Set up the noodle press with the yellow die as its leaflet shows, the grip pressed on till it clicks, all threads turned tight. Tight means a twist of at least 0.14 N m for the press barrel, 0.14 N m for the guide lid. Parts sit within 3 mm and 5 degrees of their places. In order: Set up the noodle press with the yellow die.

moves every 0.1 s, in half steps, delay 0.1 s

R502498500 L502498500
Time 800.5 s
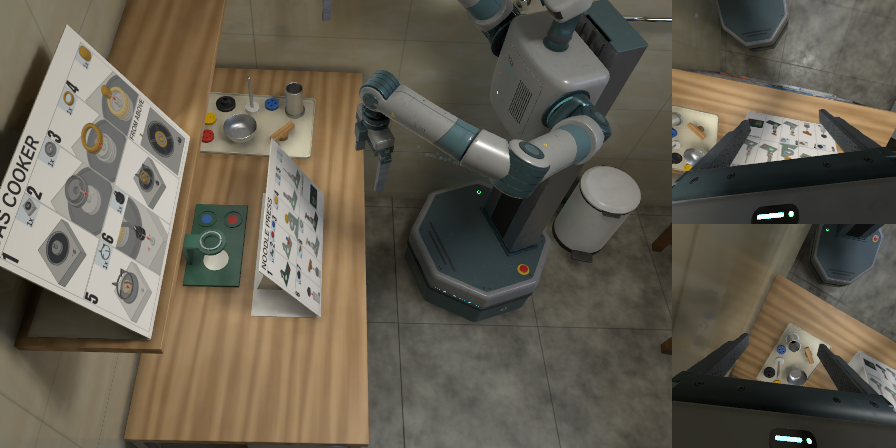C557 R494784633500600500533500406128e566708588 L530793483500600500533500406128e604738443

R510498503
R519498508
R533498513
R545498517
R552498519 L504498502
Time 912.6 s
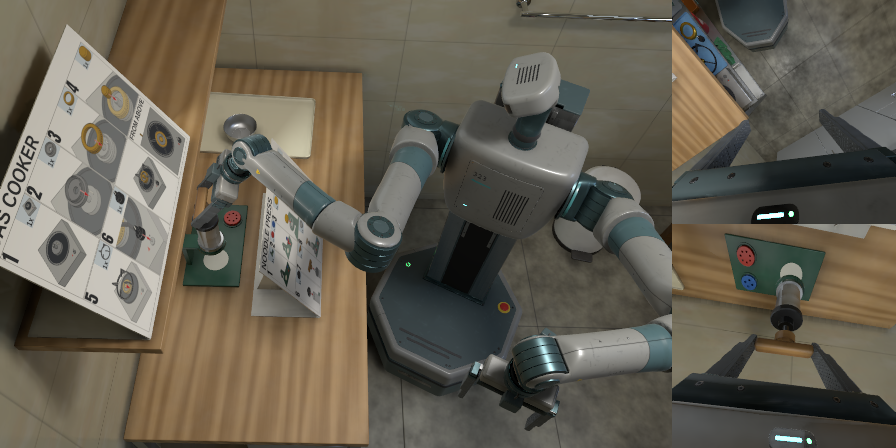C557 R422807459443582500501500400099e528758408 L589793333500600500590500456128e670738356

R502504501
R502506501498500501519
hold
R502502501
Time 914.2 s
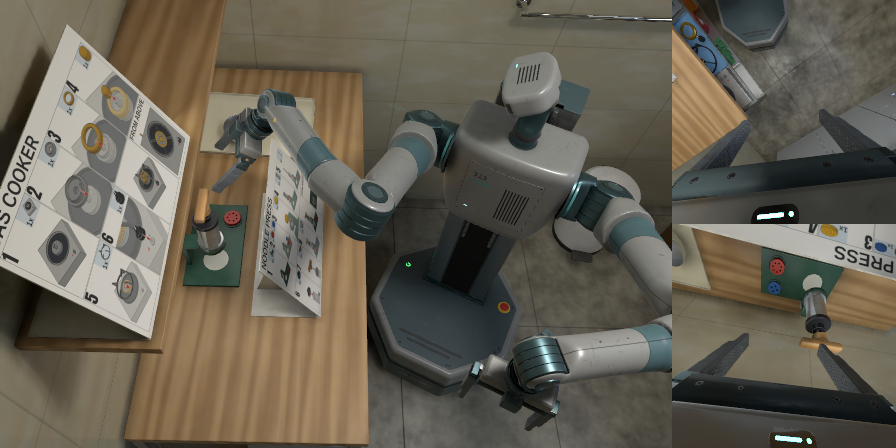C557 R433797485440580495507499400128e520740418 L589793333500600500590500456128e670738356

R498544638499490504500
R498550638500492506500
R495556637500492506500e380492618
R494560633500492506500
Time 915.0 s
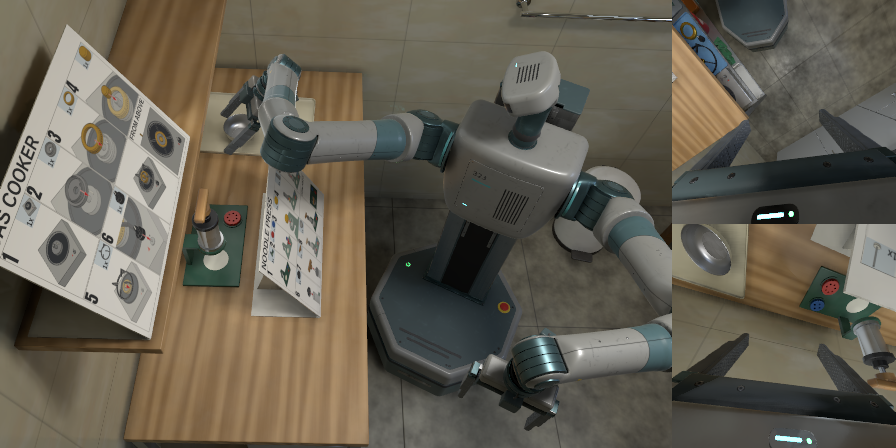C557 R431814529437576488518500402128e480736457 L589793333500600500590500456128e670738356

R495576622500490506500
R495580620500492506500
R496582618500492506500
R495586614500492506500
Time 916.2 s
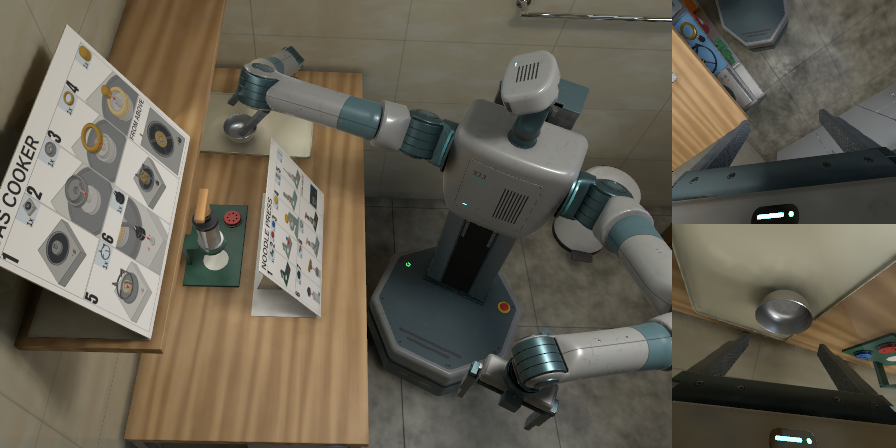C557 R429854579434571476533499406128e460763523 L589793333500600500590500456128e670738356

hold
hold
hold
hold
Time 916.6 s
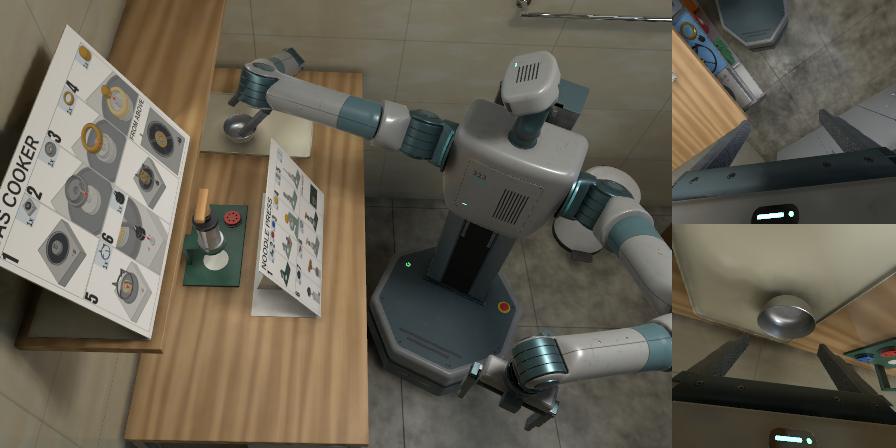C557 R429855579434571477533500406128e460764525 L589793333500600500590500456128e670738356

hold
hold
R504496499
hold
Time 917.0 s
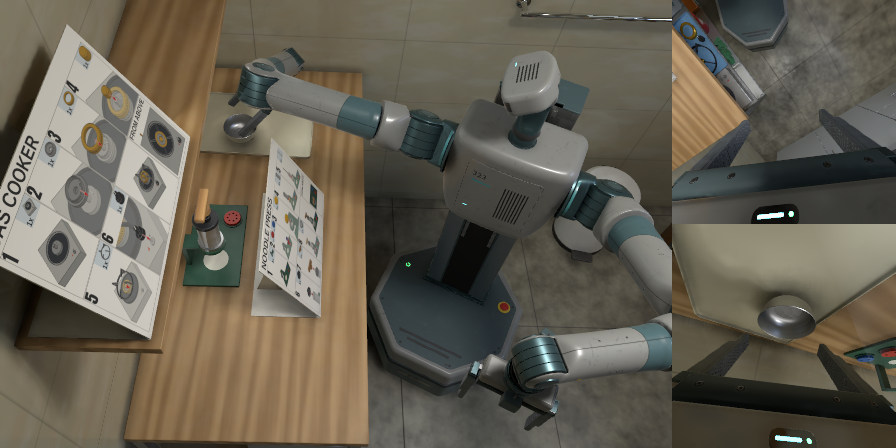C557 R429855579434571477533500406128e460763525 L589793333500600500590500456128e670738356

hold
hold
R502522501
R502546501
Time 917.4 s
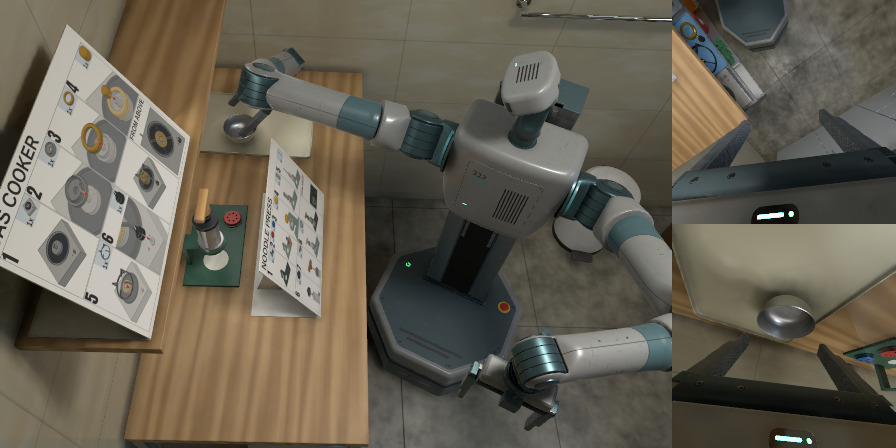C557 R429855579434571477533500406128e460763524 L589793333500600500590500456128e670738356

R502562501
R502560501
R502542501
hold
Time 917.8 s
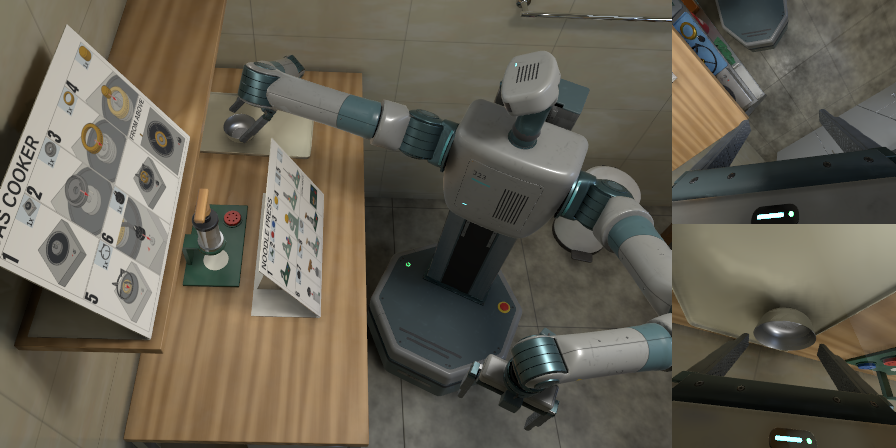C557 R429864579434571477533500406128e460766528 L589793333500600500590500456128e670738356

hold
R504498501500500500472
hold
hold
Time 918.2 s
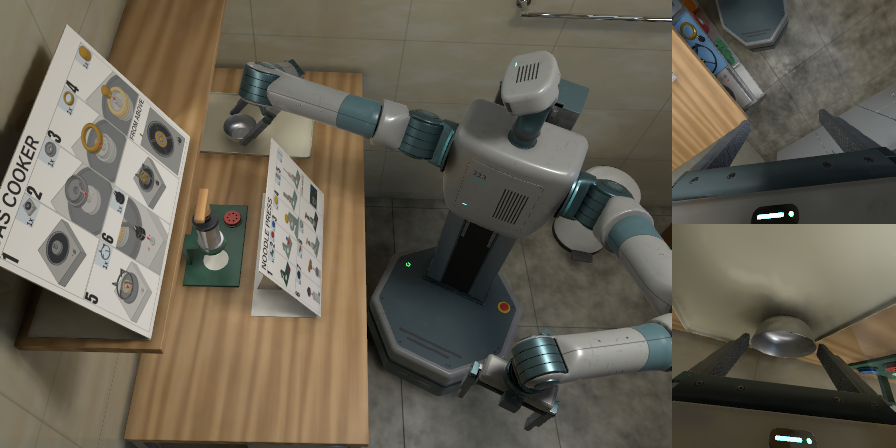C557 R429866579434571477533500406111e460767530 L589793333500600500590500456128e670738356

R502498501
hold
hold
R499472498500498500500
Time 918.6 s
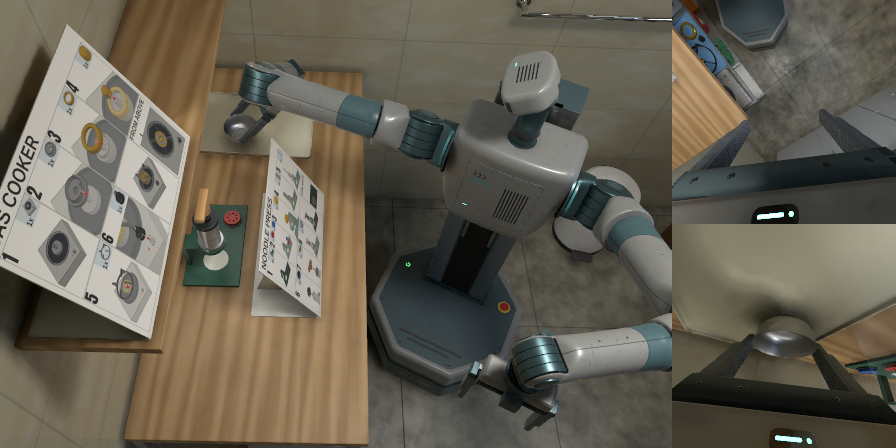C557 R429866579434571476533500406108e460767530 L589793333500600500590500456128e670738356

R494446487500492500500
R477428457500482500500
R459430422500474500500
R445444395500470500500e498466426
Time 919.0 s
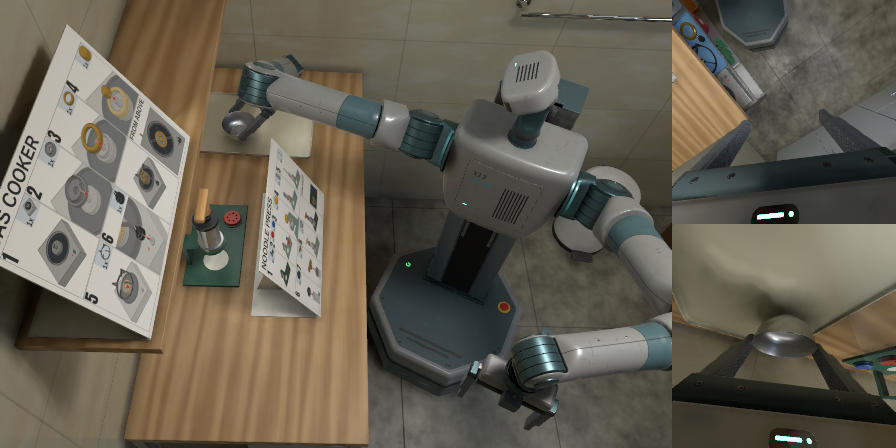C557 R427860577435571474537500407108e460765526 L589793333500600500590500456128e670738356

R441460380498468501500
R442476371498466501500
R446484368499466502500
R451492364501464502500
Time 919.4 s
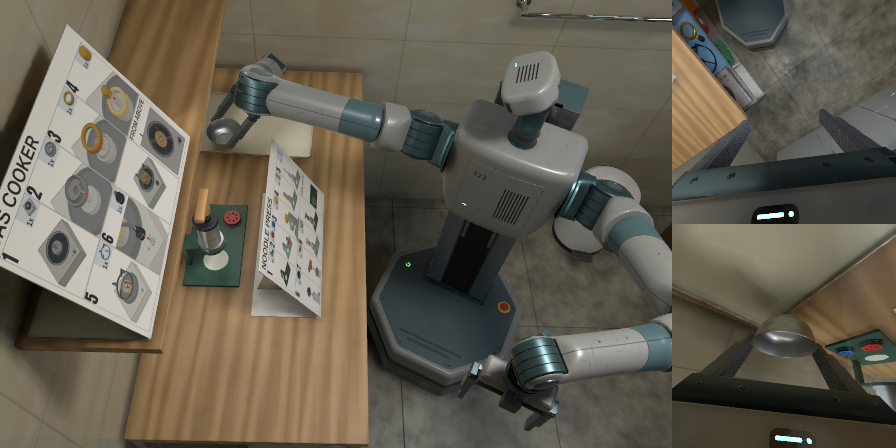C557 R418853559440571463552499415108e459759514 L589793333500600500590500456128e670738356

R459496362500466500500
R464498359500466500500
R472502358500466500500
R480504356500466500500e508494427
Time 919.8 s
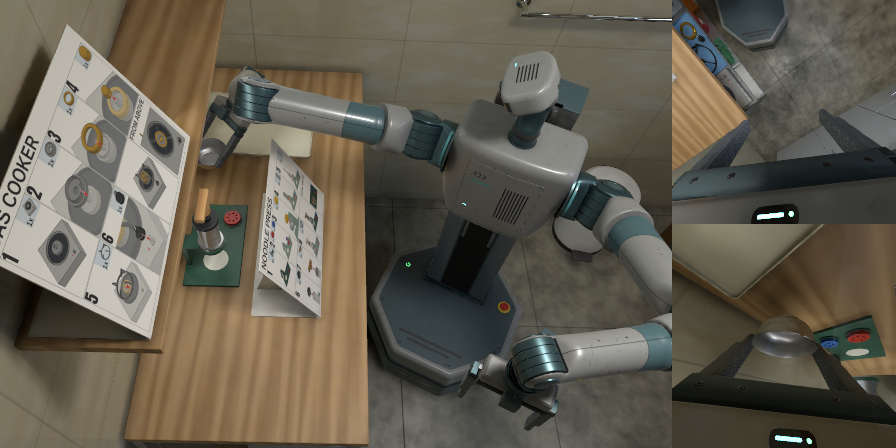C557 R409853536449571452568499427108e460755503 L589793333500600500590500456128e670738356

R490506355500466500500e510496426
R501506356500466500500e512500424
R511508356498466501500
R523508356498464501500
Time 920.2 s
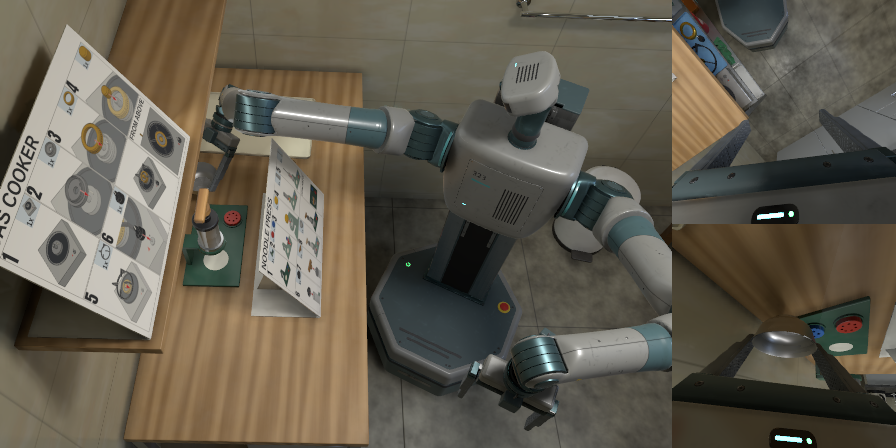C557 R406854513459571443581500441108e462754491 L589793333500600500590500456128e670738356

R537508359498466501500
R553508364500466500500
R568510373500466500500
R580508386500466500500
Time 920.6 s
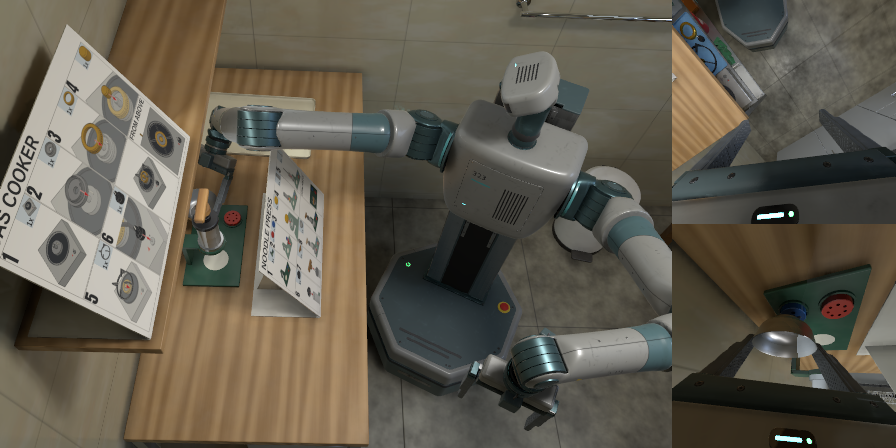C557 R410856489471571436591500458108e465753478 L589793333500600500590500456128e670738356

R584508401500468500500
R573510429500474500500
R556512455500480500500
R533510478
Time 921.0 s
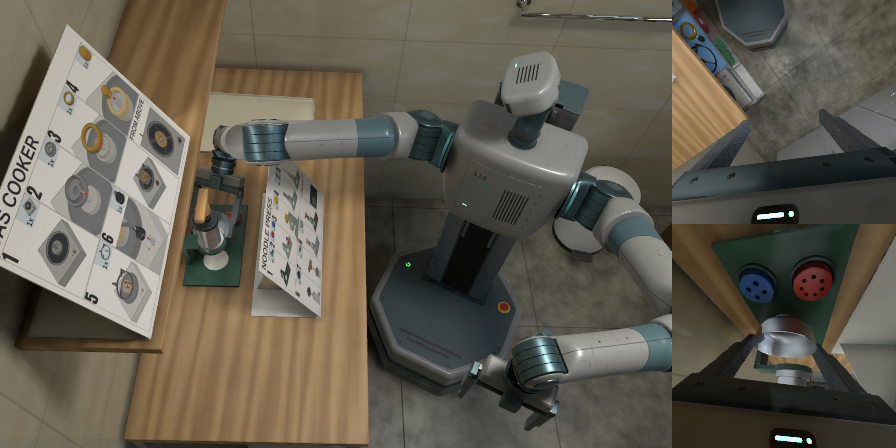C557 R423858472482571432597500475108e469751467 L589793333500600500590500456128e670738356

hold
hold
hold
hold
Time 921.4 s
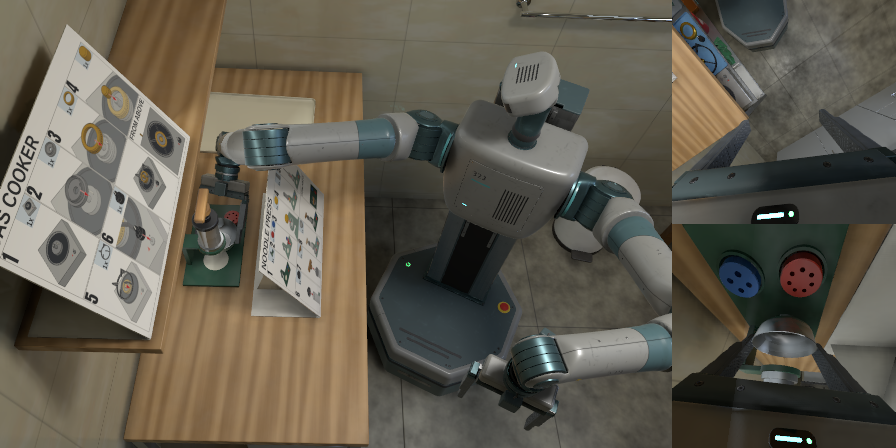C557 R426860469486571431598500479108e469752465 L589793333500600500590500455128e670738356

R502506491
R499518482
R499520482
R499516490
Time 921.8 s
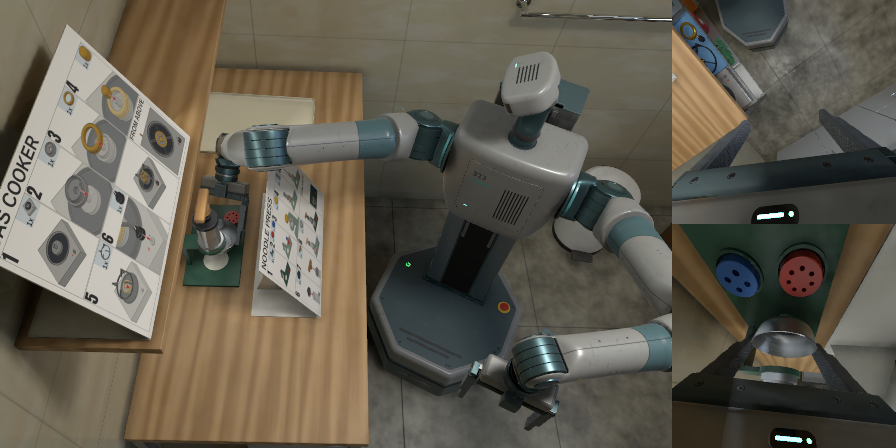C557 R426861467486571431598500480108e469753465 L589793333500600500590500456128e670738356

hold
hold
hold
hold
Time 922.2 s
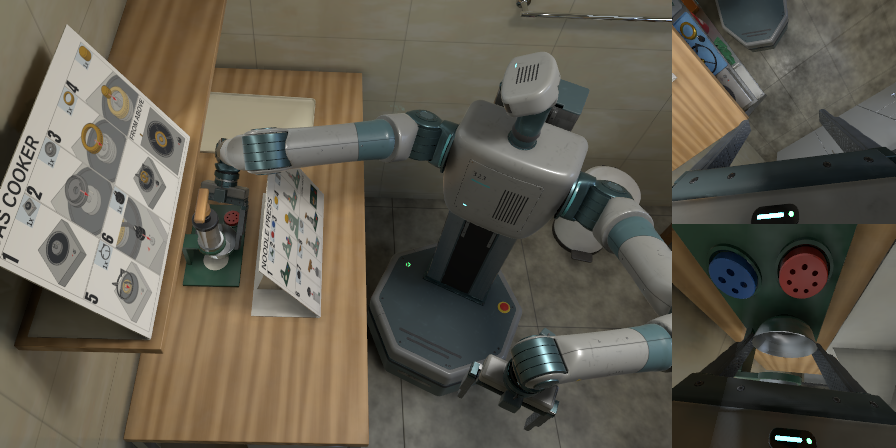C557 R426864466486571431598500479108e469754464 L589793333500600500590500456128e670738356

R502498501500500500514
hold
hold
hold
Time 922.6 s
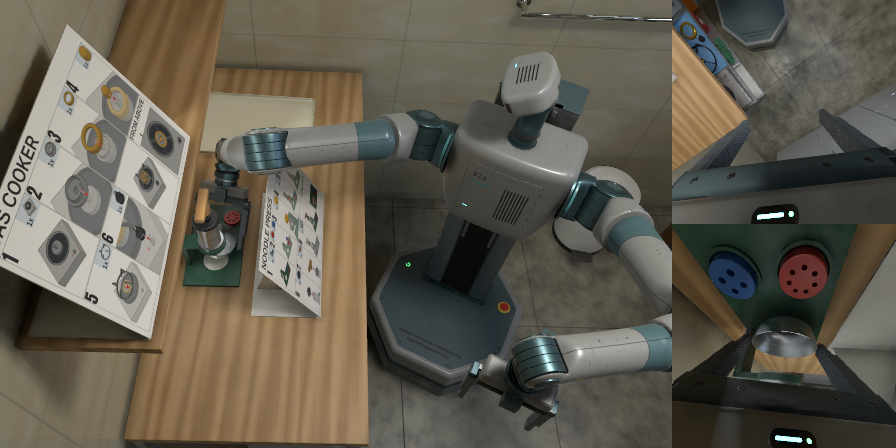C557 R426864466486571431598500479121e469754464 L589793333500600500590500456128e670738356

R504496505
R508496527
R513496554
R518498586
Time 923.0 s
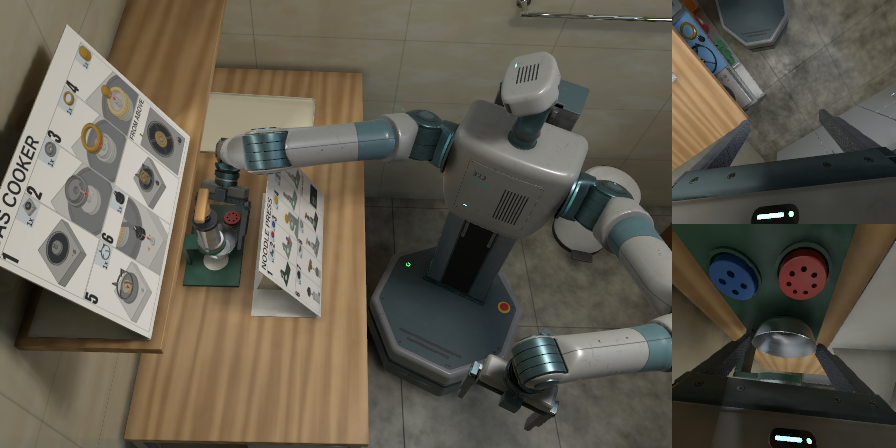C557 R426864467486571431598500480122e469754465 L589793333500600500590500456128e670738356

R522500600498500501460
R517506580498500501460
R511512545498500501460
R504518515500500500470
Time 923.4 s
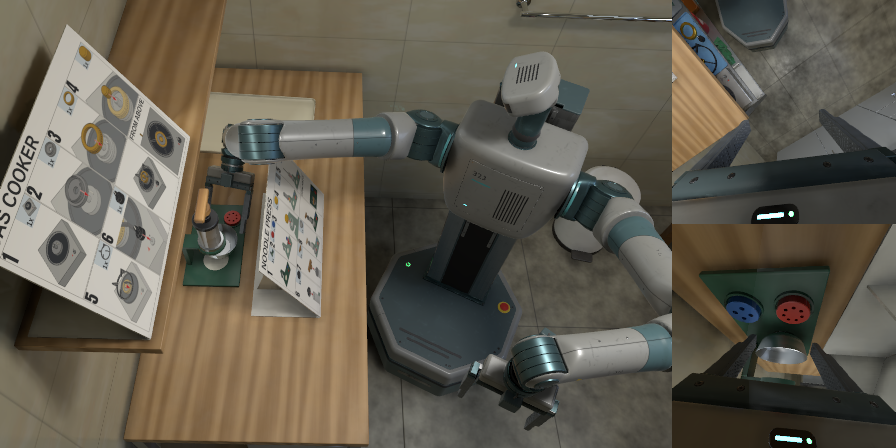C557 R429864481486571431598500479086e465756474 L589793333500600500590500455128e670738356

R502520501
R501514489
R498506478
R498500470
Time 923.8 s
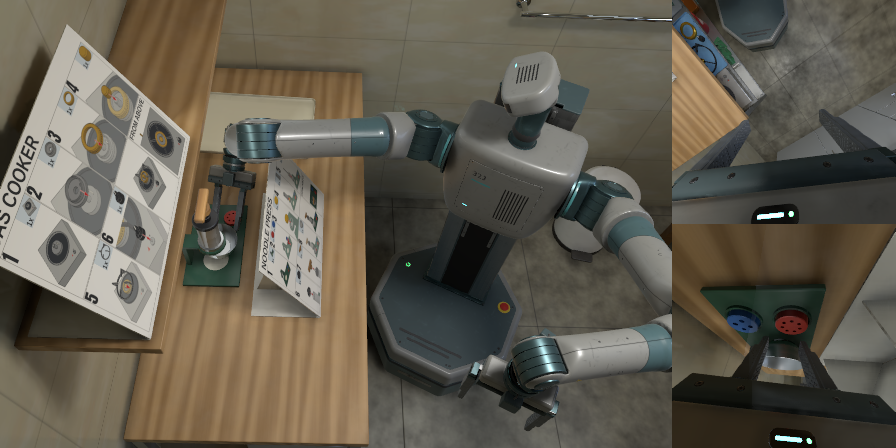C557 R429868482486571431598500479056e464759476 L589793333500600500590500456128e670738356

R496498466
R497496468
R497496468
R496496472
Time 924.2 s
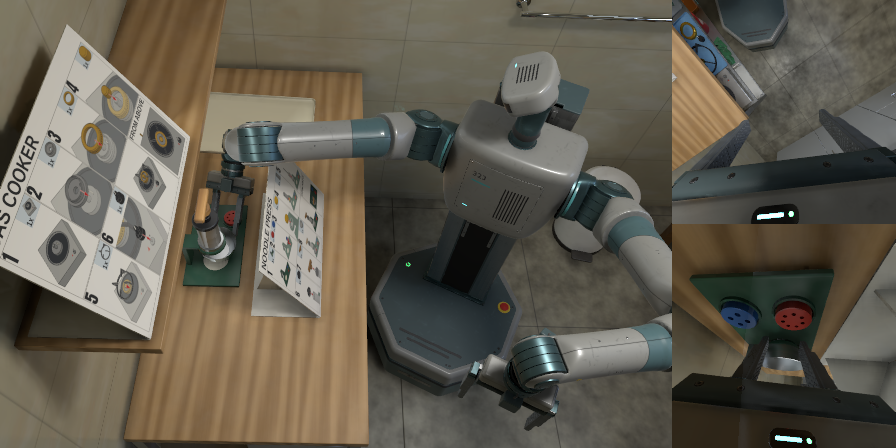C557 R428868477486571431598500479056e465758472 L589793333500600500590500456128e670738356

R497498474
R498498480
R499498482
hold
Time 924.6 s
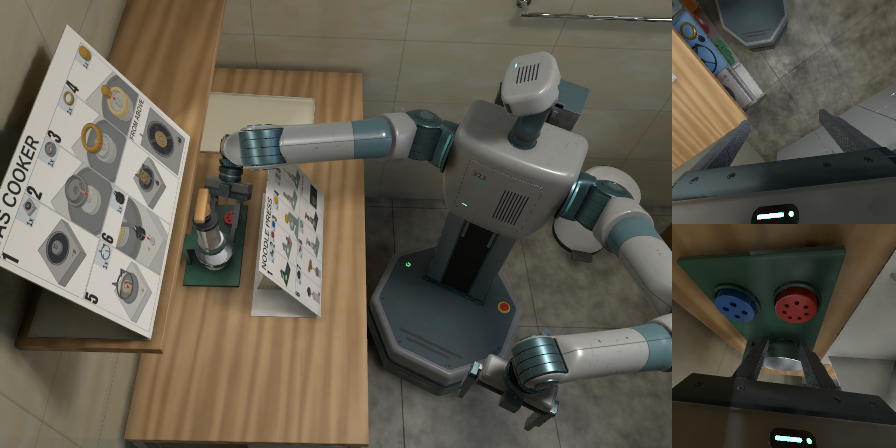C557 R427868473486571431598500479056e466758470 L589793333500600500590500456128e670738356

R500496494
hold
hold
hold
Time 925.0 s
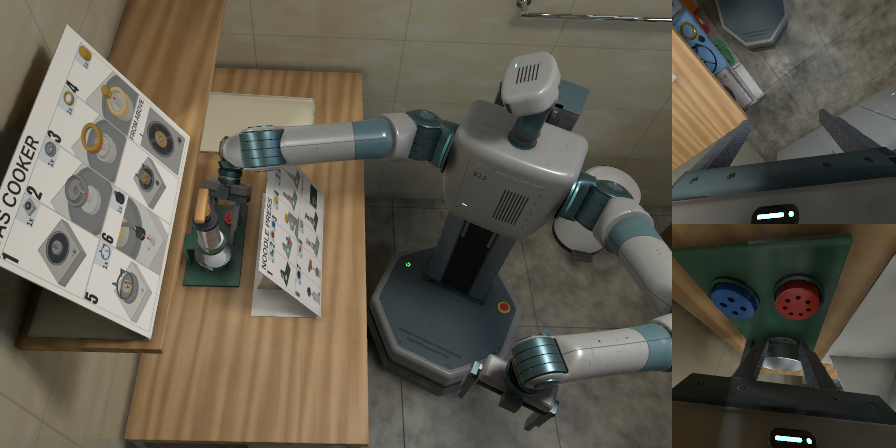C557 R427868471486571431598500479056e466758469 L589793333500600500590500456128e670738356

R507478519
R510460541
R509448574
R504450601500500500540
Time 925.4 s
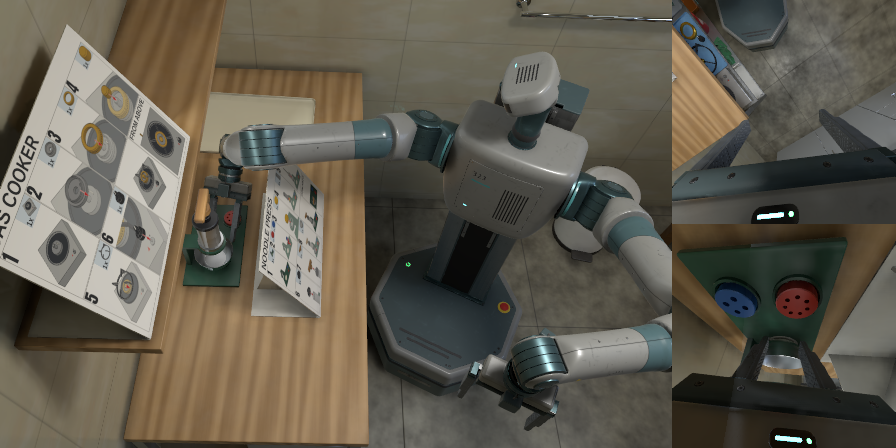C557 R428866473486571431598500479056e466756470 L589793333500600500590500456128e670738356

R497458621500500500540
R491468629500500500540
R489474628500500500532
R488478618
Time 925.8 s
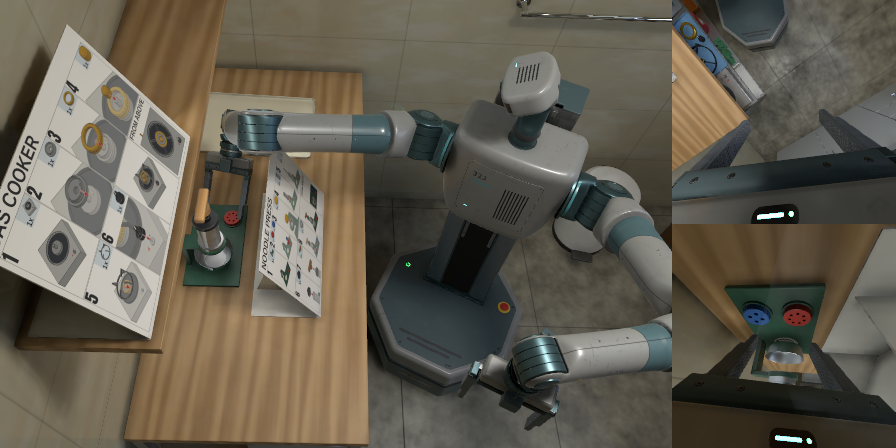C557 R427858491486571431598500479096e463754480 L589793333500600500590500456128e670738356

R491482598
R492486575
R496492545
R498494521
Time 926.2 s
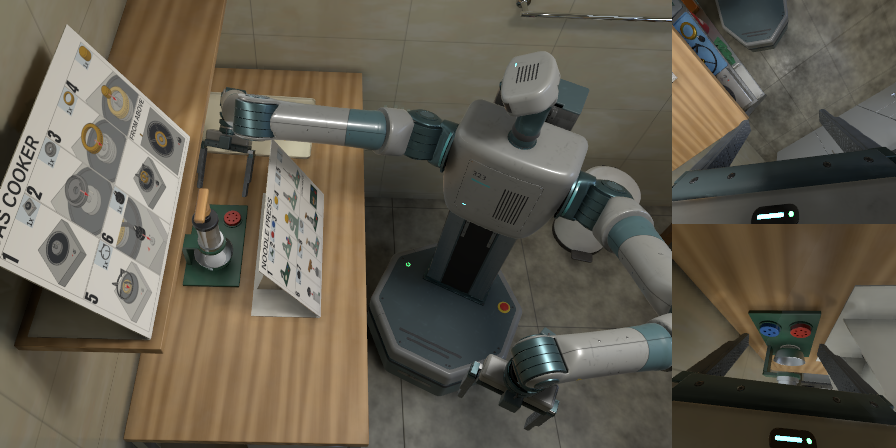C557 R425856508486571431598500479128e460757492 L589793333500600500590500456128e670738356

hold
hold
R502498501
hold
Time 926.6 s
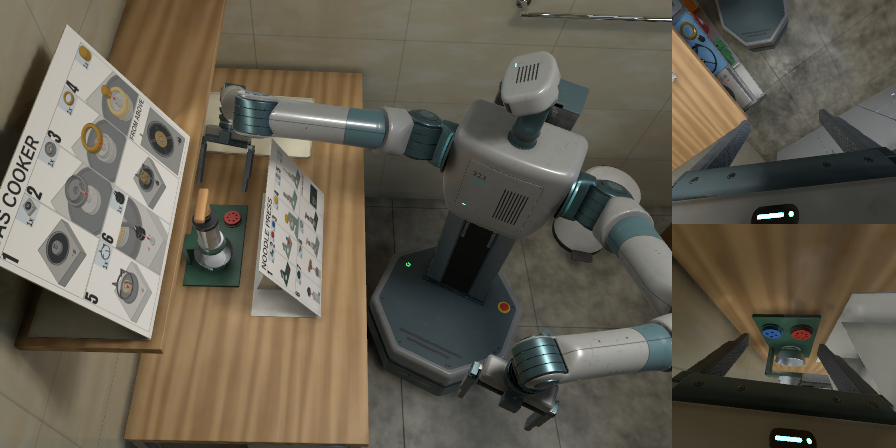C557 R425855511486571431598500479128e460757494 L589793333500600500590500456128e670738356

hold
hold
hold
hold
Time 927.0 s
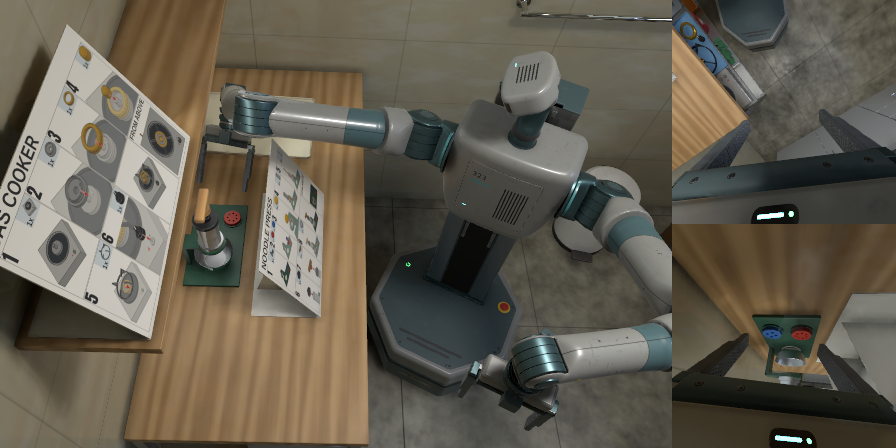C557 R425855511486571431598500479128e460757494 L589793333500600500590500456128e670738356

hold
hold
hold
hold
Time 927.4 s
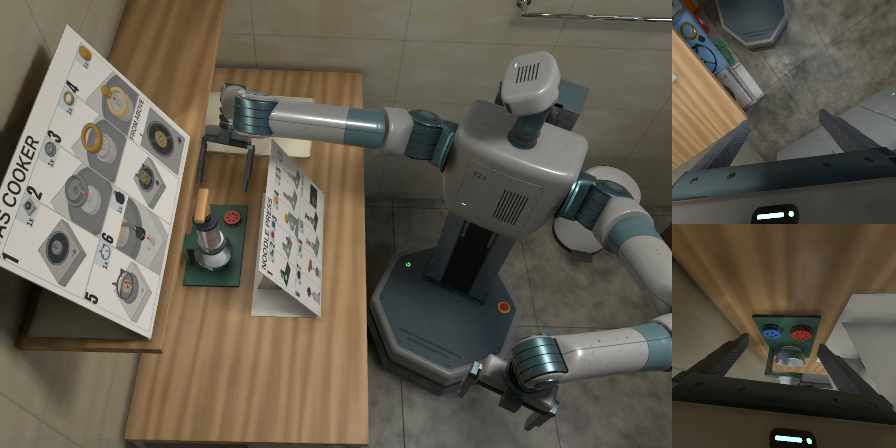C557 R425855511486571431598500479128e460757494 L589793333500600500590500456128e670738356

hold
hold
hold
hold
